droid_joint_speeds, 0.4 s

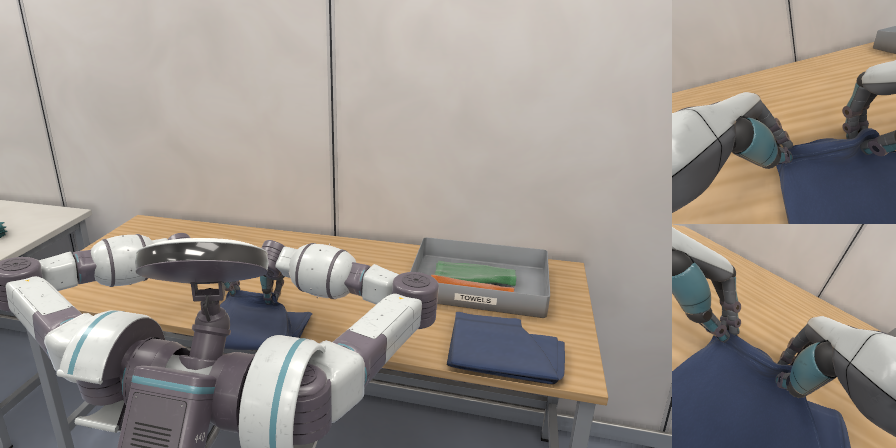R joints 125 22 -88 102 50 -74 84, 796 141 841, 3 18 -98, 100 7 5, 4, tips 22 47 152, 30 72 154, 6 71 153. L joints -46 114 80 108 68 -45 63, 818 281 843, 9 -34 -94, -100 -8 -6, 0, tips 20 -46 155, 30 -67 156, 6 -67 155. Torso joints 252. Base. Camera -714 -531 1799, 88 26 -40, 27 -96 -2

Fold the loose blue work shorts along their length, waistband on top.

[-0.03, 0.00, -0.01, 0.01, -0.05, -0.01, 0.04, 1.00, 0.000, 0.000, 0.000, 0.000, 0.000, 0.000, 0.000, 0.000, 0.000, 0.00, 0.03, -0.02, -0.04, 0.08, 0.00, -0.07, 1.00, 0.000, 0.000, 0.000, 0.000, 0.000, 0.000, 0.000, 0.000, 0.000, 0.000, 0.000, 0.000, 0.000]
